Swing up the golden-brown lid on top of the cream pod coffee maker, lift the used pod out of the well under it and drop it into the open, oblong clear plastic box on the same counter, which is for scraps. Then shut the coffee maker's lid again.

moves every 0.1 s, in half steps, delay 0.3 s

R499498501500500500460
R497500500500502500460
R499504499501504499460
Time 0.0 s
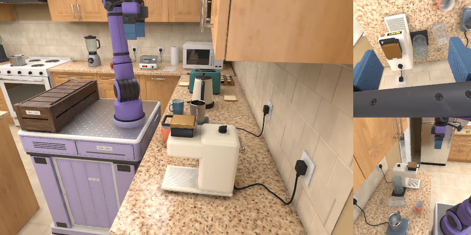C525 R464519459499600501514499599094e422478554

R499512493506508497461
R500520486509512497500
R505530479514520497500
R506540472518526496500
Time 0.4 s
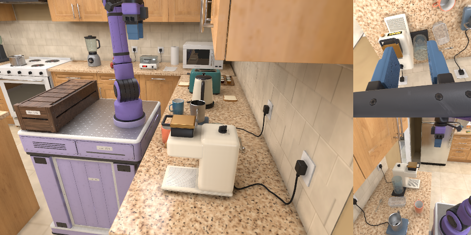C525 R464521457501600503518496598021e423478552

R506546466520530495500
R505546468520532495500
R505546468520532495500
R506548466520532495500
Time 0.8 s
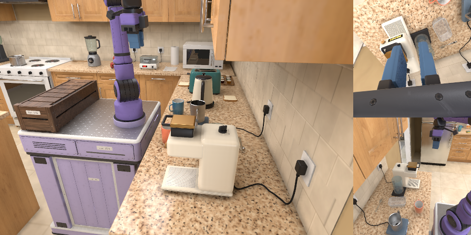C525 R466530451506599516537483591021e428477543

R508546465519532493500
R506546466519530493500
R506546466521530493500
R508546465521532493500
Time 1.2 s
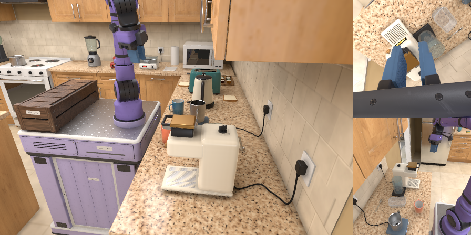C525 R468541443515595529557468576021e433477530

R508546465520532495500
R506546466520532495500
R509546466520532495500
R509546466520532495500
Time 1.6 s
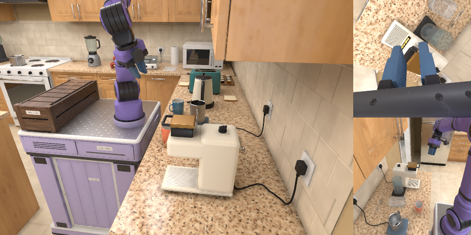C525 R470551435527588538571455554021e438478517

R513546471520532495500
R517546475519532493500
R526546481520532492500
R531544489521532493500
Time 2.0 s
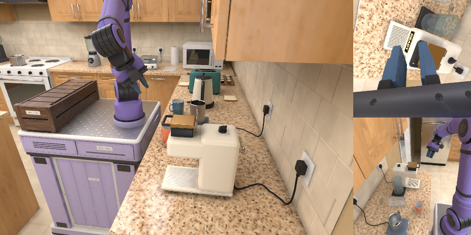C525 R472561428539582543578446532021e442482504

R533542493520530495500
R533538496516526496500
R526530498513520496500
R517518500509514497500
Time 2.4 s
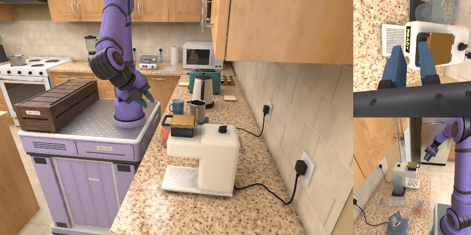C525 R479571425553573544580440504021e445485495

R507508502504508499500
R506504503501506499500
hold
hold
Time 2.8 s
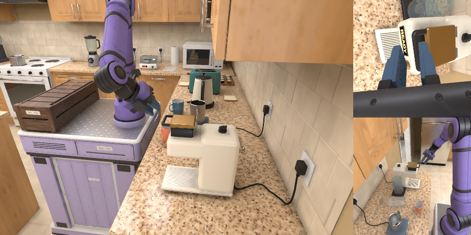C525 R483576424559569542578439490021e446487491

hold
R497498503
hold
R496496504
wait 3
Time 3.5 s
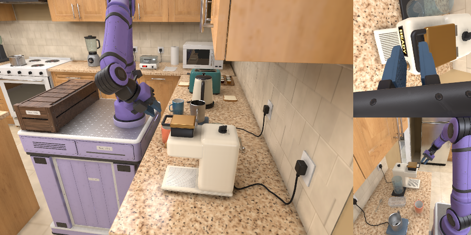C525 R483576424560568542578438489021e446487492

R504504501
R511514500
R523526498
R527532496501498499500
R523528498
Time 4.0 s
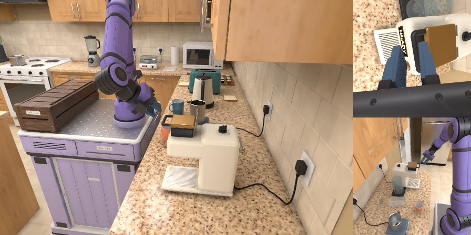C525 R485579424560568542578438489021e447487491

R514518500500500500500
R507510502
R501504501
hold
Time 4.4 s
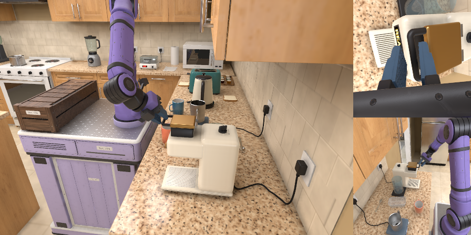C525 R490585423560568543578438489021e450490486

hold
R499496504500500500487
hold
R499498501
hold
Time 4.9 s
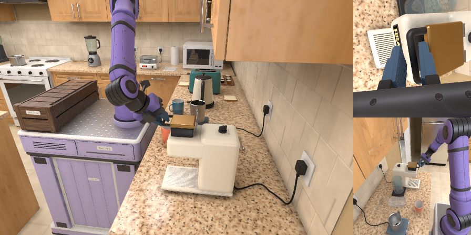C525 R491585423560568543578438489012e450490486

R497494503
R497486503
R499472501
R501458501499502496500
R511442500499502493500
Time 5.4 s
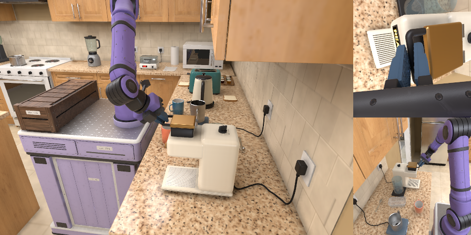C525 R491584423559568543578439489010e450490486

R523430498
R538426496499500493500
R550432497499500493500
R561438494499502493500
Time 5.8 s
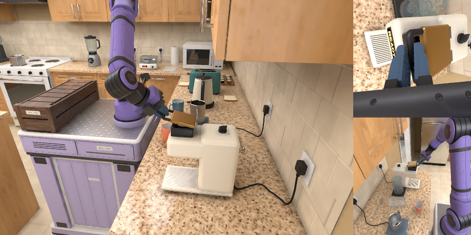C525 R492575423561567543577437490010e449487491

R569448494500500492500
R574462493499500490500
R574474493
R564486494497500494500
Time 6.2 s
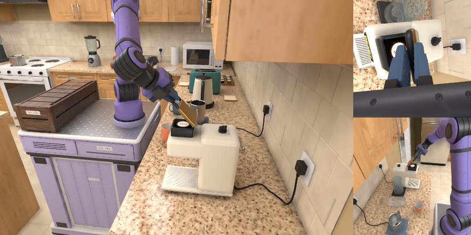C525 R504561421564565542574434489010e451487493

R550494497500498494500
R533498499500498494500
R520498500
R508498503
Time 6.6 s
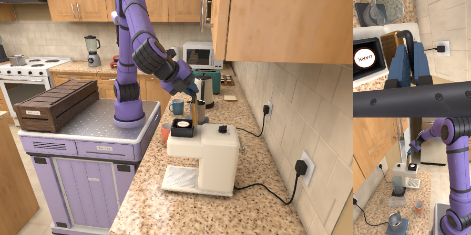C525 R520557419567562542571431489010e455489491

hold
hold
R497496503499498499507
hold
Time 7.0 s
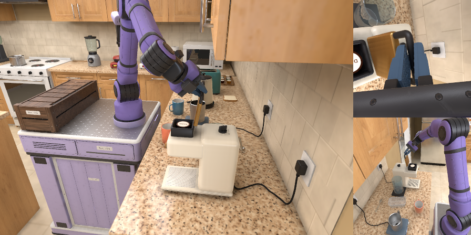C525 R523557418567561541570430490010e456489490

hold
R497498503500500500500
R496496504
R491492506
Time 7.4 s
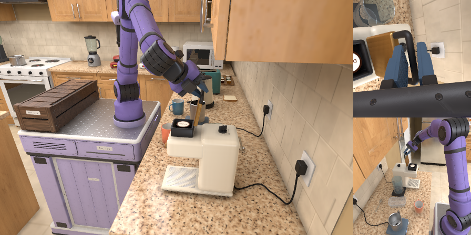C525 R523557418567561542570429490017e456489490

R484486504
R472480505504502501500
R462478506510506504500
R462494506517510509500
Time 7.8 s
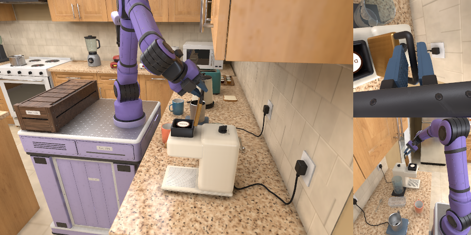C525 R522556419567561542570429490017e455489490

R465512506525514512535
R466522505529516513500
R467522504527518513500e490504487
R467522504527518513500
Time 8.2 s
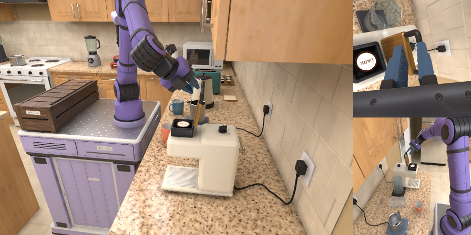C525 R514555419567560544573436476018e453488491

R469522505529516513500
R472524505529516513500
R477524505528516515500
R483528505528516515500
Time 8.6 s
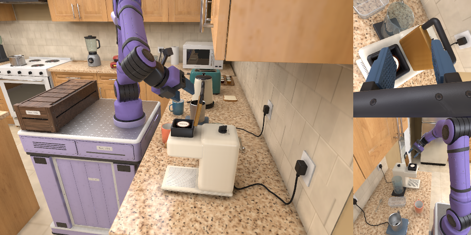C525 R508560420567556548574451454052e452489489

R491530503527518513500
R499530501528518512500
R504530501528516512500
R510530502527514513500
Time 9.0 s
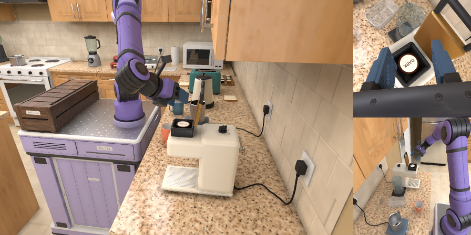C525 R504567420568553551571470436052e453491485

R511528503524514513500
R508522503520512509500
R504514501514510506500
R501508501507506504500
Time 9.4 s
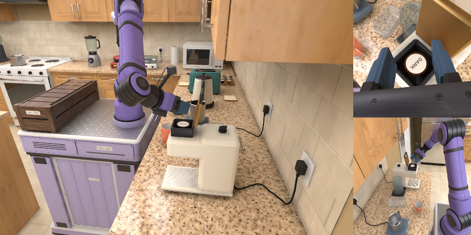C525 R507574420569549553565491424052e456494481

R500502503504502501500
R500500503
R500500503501502501500
hold
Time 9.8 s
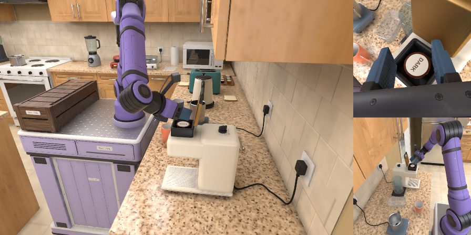C525 R508577420570547554561500421052e457495479

hold
hold
R500504503
R501512504
R501518504499498499500
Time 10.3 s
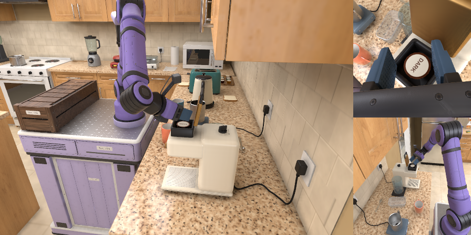C525 R508577420570547554560501420052e457495479

R501520504
R501518504
R500514503
R497508503
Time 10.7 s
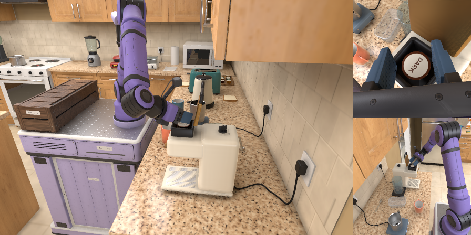C525 R509581420570547554561500421052e458497477

R497502503
R497500503
R497500503
R497500503
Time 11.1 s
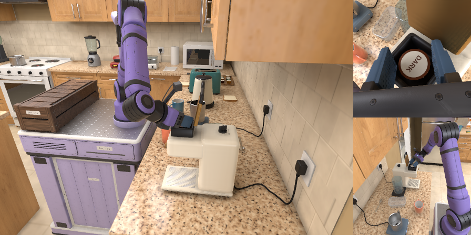C525 R509584420570547554561500421052e459498476

R499498504500500500490
hold
hold
hold
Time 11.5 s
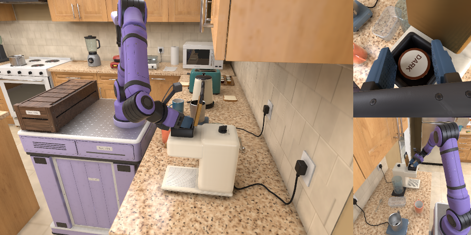C525 R509584420570547554561500421051e459498476

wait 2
R497488503
R497474503
R493452504
R488438511500502500500
R471440536497504503500
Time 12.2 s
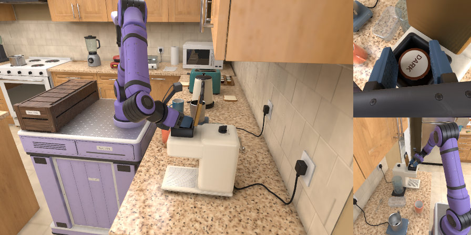C525 R509583420570547554561500421047e458497477

R459458564496506507500
R472484583494510511500
R497512592494512514500
R528534587493512513500
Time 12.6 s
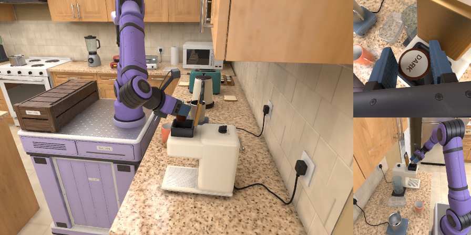C525 R505571425570549552559500419047e453489489

R551542576494510511500
R561548572494510511500
R560548570494510511500
R558548572494510511500
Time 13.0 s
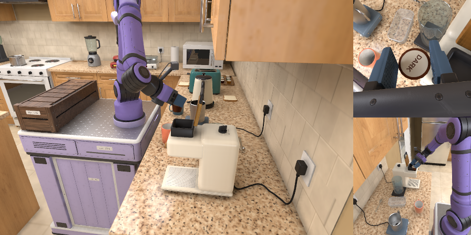C525 R509577446569558542551502414047e451483503

R560548570494510511500
R561548572494510511500
R560546570496510510500
R560548573494512508500
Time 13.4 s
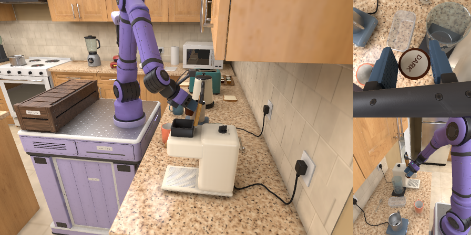C525 R521587459567565536545502411047e454482509

R557548570493512510500
R555552566494510511500
R550562560494510511500
R535576542494510511500
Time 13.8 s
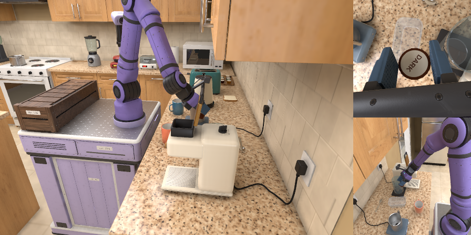C525 R535598474564571528538502407047e460483512

R518586524494510511500
R503576509496508507500
R497558503497506506500
R497534500499504504500
